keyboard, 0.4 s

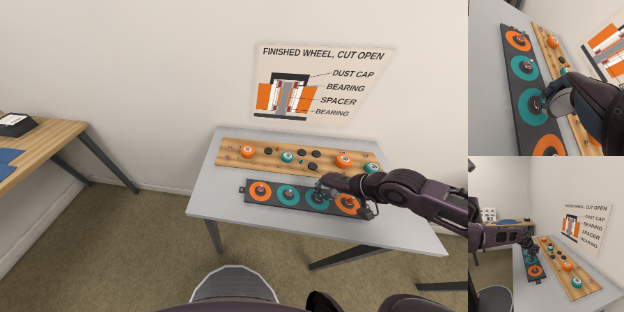R 282 463 238, 0 100 0, -57 0 82, 2, tips 13 32 104, 20 50 106, 5 43 104, -9 36 47, -18 35 43. Base. Camera 1362, 0 75 66, 100 0 0

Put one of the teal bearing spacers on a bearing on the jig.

> f1 x2 thumb -1 0 -1
